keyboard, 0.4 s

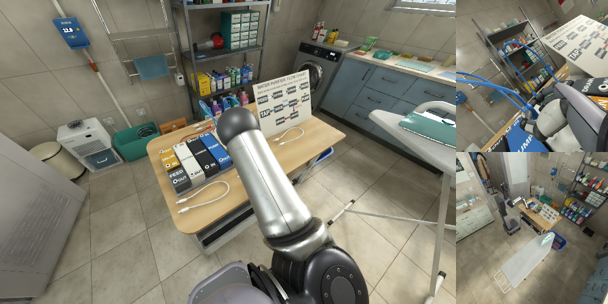R -9 472 522, -89 7 45, 45 0 89, 3, tips 15 27 90, 15 47 92, 5 38 53, -8 36 47. Base. Head -28 48. Camera 1374, 0 74 67, 100 0 0

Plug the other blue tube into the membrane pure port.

> a1 f11 x3
